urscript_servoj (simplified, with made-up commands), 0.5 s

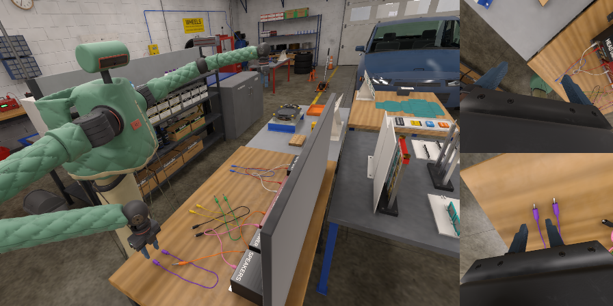R joints 97 110 -128 140 -117 72 62, 327 -518 80, 0 0 -100, 45 89 0, 36. L joints 109 58 -98 84 -81 99 -143, 838 492 469, -1 0 -100, 18 -98 0, 110. Torso joints 810. Base. Camera 755 -1054 814, -12 86 -49, 99 8 -10
right: servoj([1.6919, 1.9196, -2.2337, 2.4442, -2.0362, 1.2609, 1.0844])
right: rq_move(171)
left: servoj([1.8999, 1.0079, -1.7092, 1.4713, -1.4097, 1.7279, -2.4987])
left: rq_move(0)
set_torso([0.810])
set_base([0.000, 0.000, 0.0000])

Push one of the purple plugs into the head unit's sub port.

right: servoj([1.5114, 1.8094, -2.2188, 2.3795, -2.1136, 1.0940, 1.2242])
right: rq_move(178)
left: servoj([1.9007, 1.0074, -1.7089, 1.4704, -1.4093, 1.7291, -2.4990])
set_torso([0.809])
